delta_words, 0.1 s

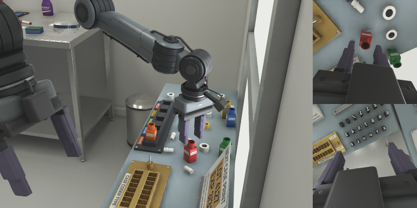R -160 314 398, 30 94 -17, -49 0 -87, 94. L 100 500 774, 0 100 0, 84 0 54, 42. Base. Camera 586, 0 46 89, 100 -1 0

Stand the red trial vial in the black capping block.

R right 0 L down 2 tipaway 0 B500500500
